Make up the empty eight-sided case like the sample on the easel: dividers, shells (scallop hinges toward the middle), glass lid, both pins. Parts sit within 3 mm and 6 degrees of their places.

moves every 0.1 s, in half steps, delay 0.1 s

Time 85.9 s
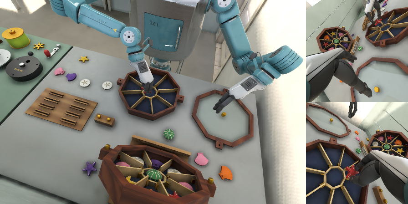C557 R509633349500600501536501407011t515529624i515565626m506545565e433569398 L584621333500600500586500551096t515512623i521394624m504394625e622620392

R555528454498532499500
R529536474498522499500
R510526490500512500500
R502510497t500505499i500494499
Ri500495499m500499502
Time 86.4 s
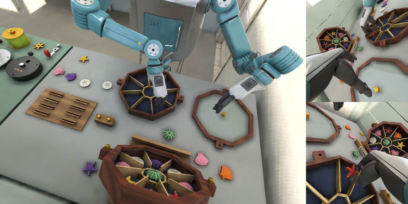C557 R517638342500600500520500402011t515529624i515565626m506545565e445574393 L584621332500600500586500551096t515512623i521394624m504394625e622620392

hold
Rt501505499m500499502
hold
hold
R498500499
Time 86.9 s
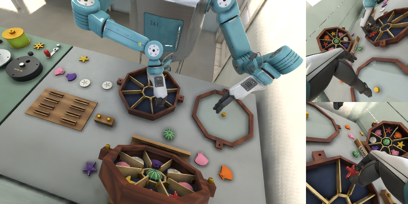C557 R517638342500600500520500402011t516528624i515565626m507543567e445574393 L584621333500600500586500551096t515512623i521394624m504394625e622620392

hold
hold
R500502500
R500516500500498500500
R500528500500496500500
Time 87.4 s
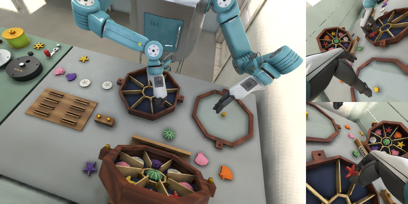C557 R517640342500600500520500402011t516528624i515565626m507543567e445575393 L584621333500600500586500551096t515512623i521394624m504394625e622620392

R500532500
R500530500
R500528500
R500526500
R500516500
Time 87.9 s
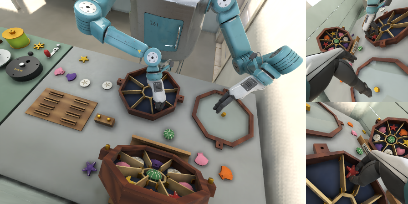C557 R517648342500600500521500402011t516528624i515565626m507543567e446580393 L584621333500600500586500551096t515512623i521394624m504394625e622620392

hold
hold
Rt500503500i501497500
Rt499500500i500499500
Rt500499500i500501500
Rt500499500i499502500
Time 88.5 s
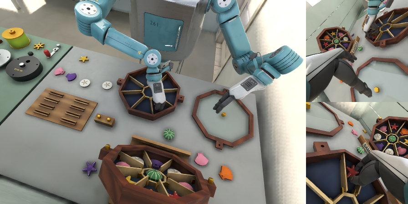C557 R517648342500600500521500402013t515527625i515565626m507544567e445580393 L584621333500600500586500551096t515512623i521394624m504394625e622620392

Rt501498500i500503500
Rt501497500i500504500
Rt500497500i500505500
R500500500t500499500i500505500
Ri500505500
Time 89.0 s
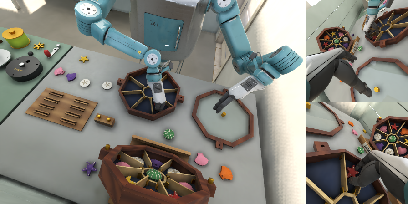C557 R517648342500600500521500402018t516524625i515569626m507544567e445580393 L584621333500600500586500551096t515512623i521394624m504394625e622620392

R500484500t500497500i500508500m500500502e501484498
R500456500t500491500i500513499m500500504e496466499
R486434505500508500500t499489500i500516499m500500505e486456502
R462428514500524500500i500511499m500500504e471456508
R431444525500536500500i500501500m500500503e452464517
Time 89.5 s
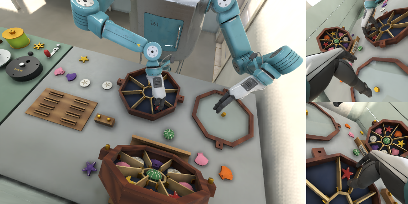C557 R513636343500600500514500401036t515514625i515586625m506543572e442572394 L584621332500600500586500551096t515512623i521394624m504394625e622620392

R402472537500538500500i500496501e431478528
R383494542502538501500i500495501e422490537
R376502545502540501500m500500501e419494544
R378502546502540501500e419496551
R380502547502540501500e426498555
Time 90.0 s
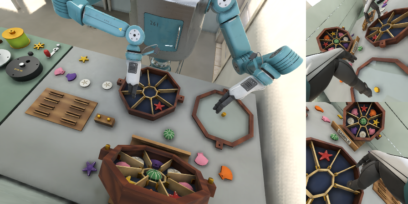C557 R484633354501600500478500402035t515512625i515581626m506543574e422569404 L584621332500600500586500551096t515512623i521394624m504394625e622620392

R378502546502540501500e429498561
R378502546502540501500e431500568
R378502546502540501500e435500573
R378502546502540501500e438502579
R379500544502540501500e446502582
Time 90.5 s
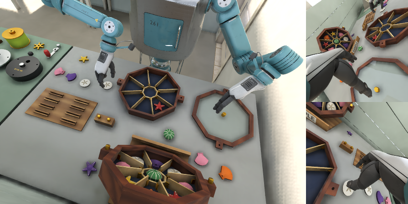C557 R452633366501600500445500417035t515512625i515581626m506543574e403569423 L584621333500600500586500551096t515512623i521394624m504394625e622620392

R379500544502540501500e449502587
R381500545499538502500e458504589
R379502544499538502500e465506589
R382502544502540501500
R385506543502540501500
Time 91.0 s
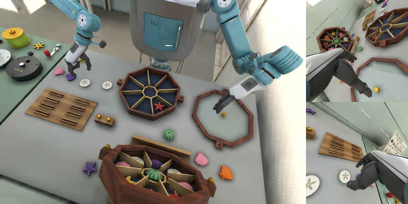C557 R420633378500600500419500442035t515512625i515581626m506543574e392570447 L584621333500600500586500551096t515512623i521394624m504394625e622620392

R406518535502534501500
R440534523500526500500
R472534511500516500500
hold
hold
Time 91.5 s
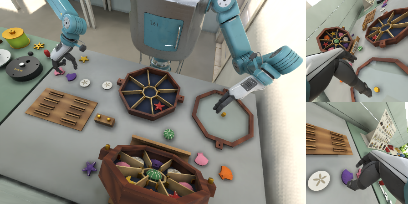C557 R405639383501600500409501459035t515512625i515581626m506543574e391573454 L584621332500600500586500551096t515512623i521394624m504394625e622620392

hold
R500500500
R500504500
R500518500
R500534500
R498542499
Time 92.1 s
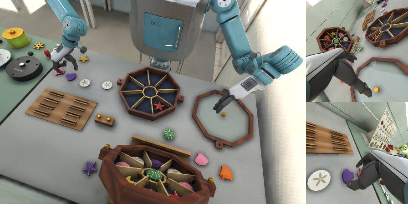C557 R405642383500600500409500459035t515512625i515581626m506543574e391574454 L584621333500600500586500551096t515512623i521394624m504394625e622620392

R500542500500502500500
R500534500e502504487
R500526500
R500514500
hold
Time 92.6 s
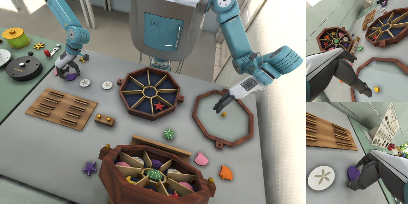C557 R405650383500600500408500460035t515512625i515581626m506543574e391576451 L584621333500600500586500551096t515512623i521394624m504394625e622620392

hold
R500504500
hold
Rt500504500i500495500
R500504500498500499500
hold
Rt501504500i501495500
Rt501504500i501494500
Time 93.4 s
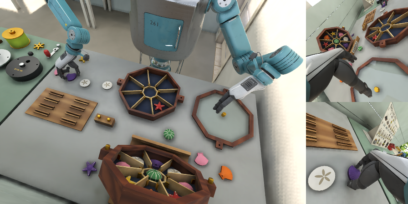C557 R405650383500600499408500460029t515516625i515577626m506543574e391576451 L584621333500600500586500551096t515512623i521394624m504394625e622620392

Rt500504500i500494500
Rt500505500i500494500
Rt500505500i500493500
R500504503503500500500t500505500i500493500
Rt500502499i500495499
Rt500506499i501492498m500500498
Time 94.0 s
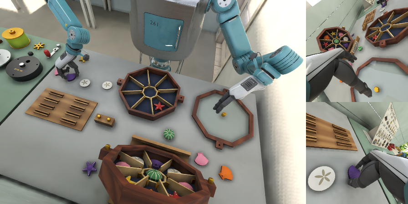C557 R405650383500600499408500460025t515519625i515574626m507543574e391576451 L584621332500600500586500551096t515512623i521394624m504394625e622620392

Rt500507499i501491498m500500497
Rm500500497
Rm500500497
R500490500m500500497
R500464503m500500497
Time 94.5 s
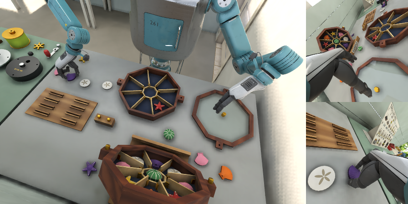C557 R405650383500600500408500460024t515519625i515572625m507543570e391576451 L584621332500600500586500551096t515512623i521394624m504394625e622620392

R500444500500490500500
R500444500502476501500t501508499m500500497
R499462502502460501500
R499484502500446500500
R499496502500442500500m500501498
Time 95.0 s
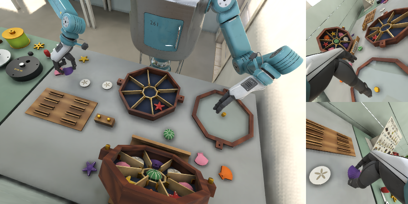C557 R405639383500600500422500437024t515519625i515572625m507544566e390573462 L584621332500600500586500551096t515512623i521394624m504394625e622620392

R500502503500446500500
R502516501498460499500
R500542500
R500554500500496500500
R500550500
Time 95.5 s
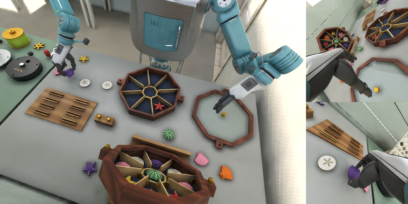C557 R405646384500600500443500418025t515519625i515572625m507545564e390575468 L584621333500600500586500551096t515512623i521394624m504394625e622620392

R500532500500500500500
hold
R500502500
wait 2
Rt500504499i500496499
R500500500498500499500t500501500i500499500
Rt500499500i500501500
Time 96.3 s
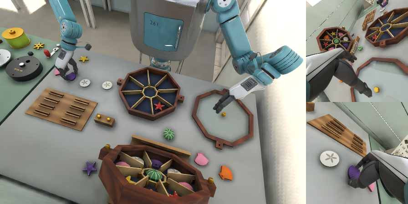C557 R405650384500600500444500417025t515518625i514573625m507545564e390576467 L584621332500600500586500551096t515512623i521394624m504394625e622620392

R500496500500500500500t500498500i500502500
R500474500502500501500t500498500i500502500
R500452500502502501500t500497500i500503500
R500448500500516500500t500493500i500508500m500499504
R498456499500532500500t500495500m500500506e499486482
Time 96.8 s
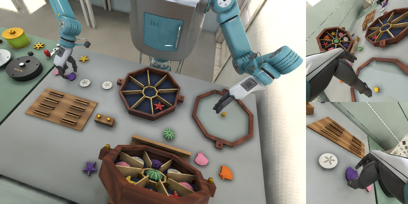C557 R405644384500600500442500419030t515515625i514576626m507544565e390575468 L584621333500600500586500551096t515512623i521394624m504394625e622620392

R498474496500546500500m500499507e499486462
R497490498500554500500i501501500m500500505e501490448
R497498500500558500500m500500504
R497498498502558501500
R498500496502556501500
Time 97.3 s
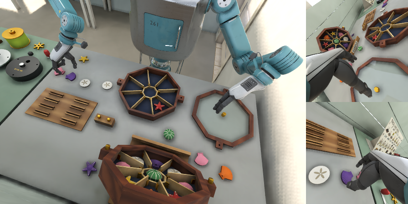C557 R405639383500600499412500452037t515511625i515582626m507544573e391572455 L584621333500600500586500551096t515512623i521394624m504394625e622620392

R498502499500550500500
R498500499500538500500
R498500499500526500500
R498500499500514500500
hold
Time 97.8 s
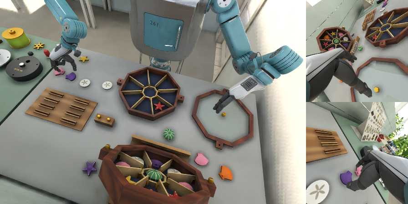C557 R404639383500600500401500486037t515510625i515582626m507544574e392573447 L584621332500600500586500551096t515512623i521394624m504394625e622620392

hold
hold
R500518500i500501500
R499536502
R499544502
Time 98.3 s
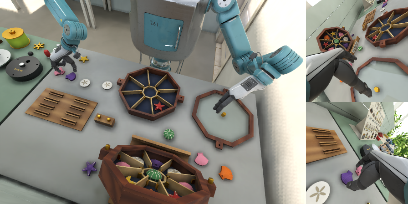C557 R404644383500600500401500487038t515510625i515583626m507544574e392574446 L584621332500600500586500551096t515512623i521394624m504394625e622620392

R497540500e505508486
R498534499500502500500
R500526500
R502518501
R500506500
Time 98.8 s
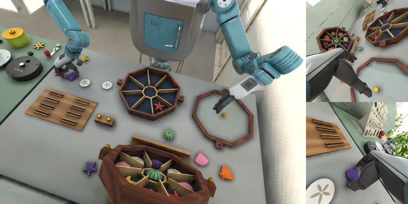C557 R404650383500600500401500488038t515510625i515583625m507544574e393576444 L584621333500600500586500551096t515512623i521394624m504394625e622620392

hold
Rt501500500
hold
Rt501504500i500495500
hold
R500502500498500499500
Rt500504500i500495500
Rt500504500i500495500
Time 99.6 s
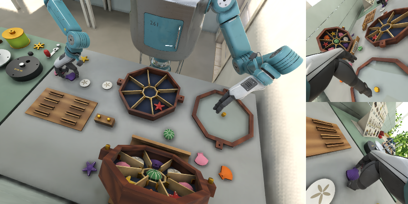C557 R404650383500600499401500488033t515514625i515579625m507544574e393576444 L584621333500600500586500551096t515512623i521394624m504394625e622620392

Rt500504500i500495500
Rt500504500i500494500
Rt500501500i501497500
R499504502503500500500t500505499i501494499m500500498
Rt500506499i501493499m500500497
Rt501508499i501492499m500500497
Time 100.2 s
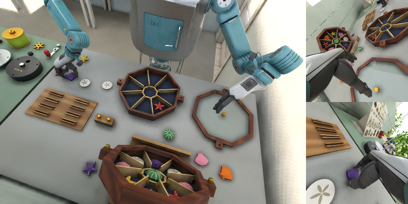C557 R404650383500600499401500488029t515516624i515576625m507544572e393576444 L584621333500600500586500551096t515512623i521394624m504394625e622620392

R502502501m500500497
Rm500500497
Rm500500497
R502488501500496500500
R502464501500490500500m500500497
R510434500500480500500
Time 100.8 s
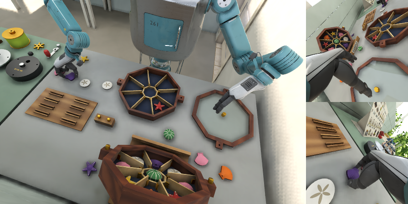C557 R404649383500600500401500486029t515517624i515576625m507544568e393575446 L584621332500600500586500551096t515512623i521394624m504394625e622620392

R530414500501470498500
R561426499500466500500m500501498
R592458497500466500500e509482472
R614486495502466501500e516486442
R621498496503468500500e521492428
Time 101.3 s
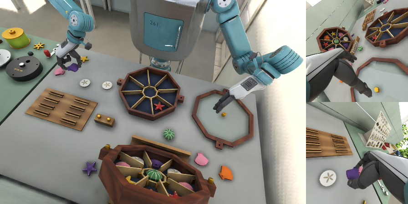C557 R419633383500600500409500459029t515517624i515576625m507545564e393570443 L584621333500600500586500551096t515512623i521394624m504394625e622620392

R621502499501470498500e530494420
R621500499501470498500
R621500499500470500500
R621500496500470500500
R621502496501468498500e569502412
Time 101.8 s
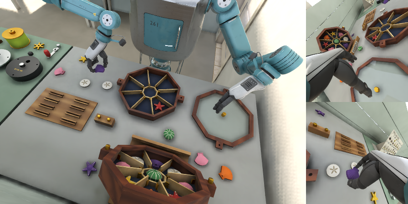C557 R451633382499600500424499436029t515517624i515576625m507545564e405570420 L584621332500600500586500551096t515512623i521394624m504394625e622620392

R621500499500468497500e585480414
R621500499500470497500e590476420
R620500497501470498500e597476428
R621500496500468500500e603474437
R620500497500468500500e604482448
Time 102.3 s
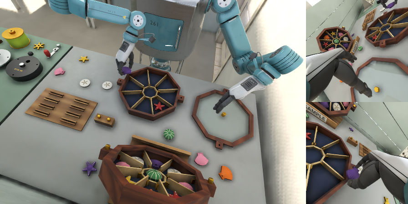C557 R483633382500600500445500417029t515517624i515576625m507545564e430565399 L584621333500600500586500551096t515512623i521394624m504394625e622620392

R618502499501470498500e598498459
R613508500501470498500e590508467
R591518499500474497500
R557530501498480499500
R526528502498486499500
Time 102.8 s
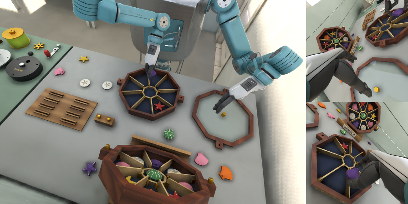C557 R511636381500600500468500405029t515517624i515576625m507545564e452567392 L584621332500600500586500551096t515512623i521394624m504394625e622620392

R509516502
hold
hold
hold
R501514498500502500500
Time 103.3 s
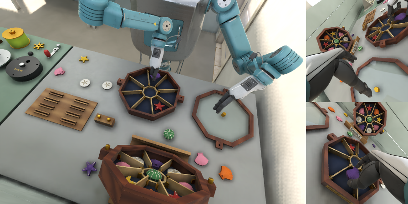C557 R513639382500600500472500404029t515517624i515576625m507545564e452568391 L584621333500600500586500551096t515512623i521394624m504394625e622620392

R505528496
R505534496500502500500
R503530500
R500528500
R500524500
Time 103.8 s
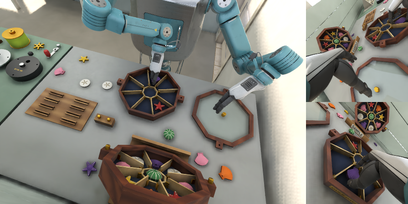C557 R514646381500600500471500404029t515517624i515576625m507545564e454573391 L584621333500600500586500551096t515512623i521394624m504394625e622620392

R500516500e506502499
hold
hold
hold
R500500500503500500500t500503500i500497500
R500498497506500499500t500501500i500501500
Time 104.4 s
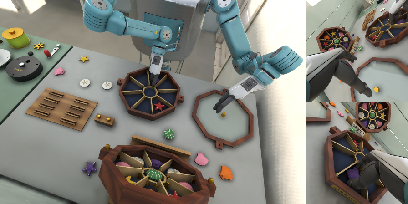C557 R514648381500600500471500404029t515516624i515576625m507545564e455574391 L584621333500600500586500551096t515512623i521394624m504394625e622620392

R498496496512500497500t500499500
R498494496519500494500t500498500i500502500
R498492499523500492500t500498500i500502500
R500490500526500492500t500498500m500500502
R500492500529500492500m500499504
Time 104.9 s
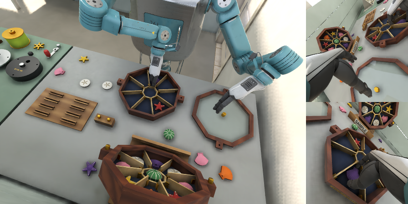C557 R514647381504599515471515406033t515514625i515579625m507545564e449573392 L584621332500600500586500551096t515512623i521394624m504394625e622620392

R500494500529500492500i500501500m500499504
R502494501523500492500m500499503
R502494501519500494500m500500502
R500496503515500496500m500500502
R500498503510500497500
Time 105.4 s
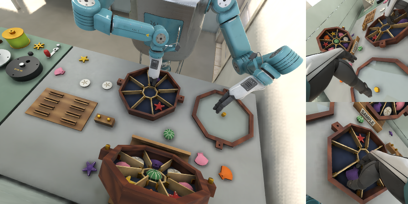C557 R514645382510593536473537411033t515514625i515580625m507544569e445574393 L584621333500600500586500551096t515512623i521394624m504394625e622620392

R500500503504500498500m500500502
hold
R500500500
hold
hold
R498472496500498500500t500505500i500495500m500500503
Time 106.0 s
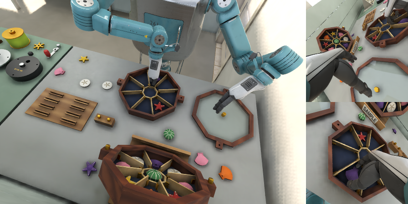C557 R514645383511591539473541413033t515513625i515580625m507544571e444575393 L584621333500600500586500551096t515512623i521394624m504394625e622620392

R493446492497494498500e484462505
R470442500492476491500t500505500i500495500
R442454514488458486500t500504500i500496500
R412474524485448484500
R393490529483444482500t500506499i501493499m500500497
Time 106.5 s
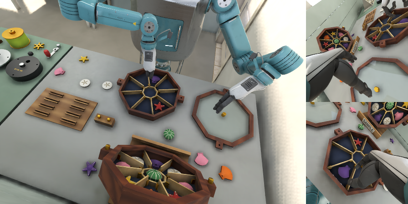C557 R503633384510594534501534406024t515520625i515573625m507544574e426568402 L584621332500600500586500551096t515512623i521394624m504394625e622620392

R385500533484442485500t500501500i500498500m499500500e357508623
R385500533482442487500i500501500e376506642
R386500535484442488500t500499500m500500502e396506655
R388500536486442489500
R391500538487444490500
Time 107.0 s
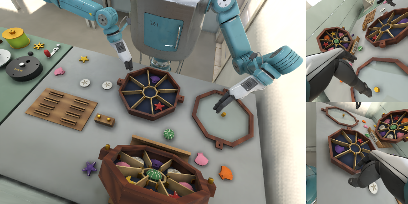C557 R473633393507597524553517417022t515521624i515572625m506544574e395571439 L584621333500600500586500551096t515512623i521394624m504394625e622620392

R396500539486446492500
R397500540485444494500
R398500543486442495500
R395502546488442496500
R391500548487440498500
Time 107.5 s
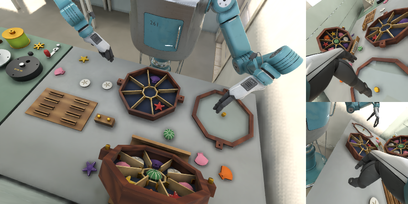C557 R446633403505599513587503451022t515521624i515573625m506544575e390574469 L584621333500600500586500551096t515512623i521394624m504394625e622620392

R390500550488438499500
R393500549488438499500
R397506547489438502500
R405512543490440503500
R429522531493450502500
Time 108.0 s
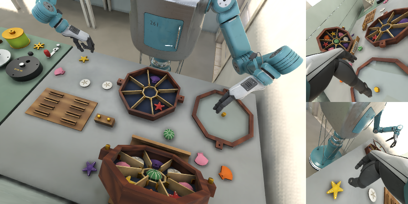C557 R418634415502600502600498502022t515521624i515573625m506544575e391574479 L584621333500600500586500551096t515512623i521394624m504394625e622620392

R457534518495464504500
R480528507498478503500
R493514502500490503500
R499502502
hold
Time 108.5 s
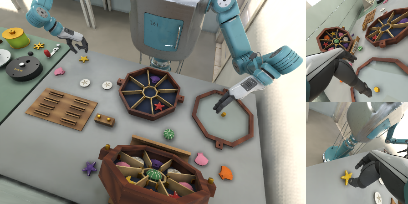C557 R412639418500600500598500520022t515521624i515573625m506544575e391574477 L584621332500600500586500551096t515512623i521394624m504394625e622620392

hold
R500518500
R499536502
R500544503
R500540503
